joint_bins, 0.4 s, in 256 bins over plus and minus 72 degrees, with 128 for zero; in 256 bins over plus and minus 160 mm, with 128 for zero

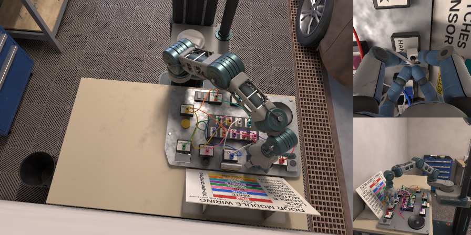R joints 12 -59 48 61 9 72 85, 582 309 73, 3 -5 -100, 67 -74 5, 11, tips 0 -21 156, 24 0 158, 0 10 151, -11 0 152. Torso joints 593. Base. Camera 830 6 1074, -38 -3 -93, -11 99 1

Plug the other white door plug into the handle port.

128 128 128 128 128 128 128 66 128 117 131 142 128 133 128 140 132 116 128 132 128 128 128 128
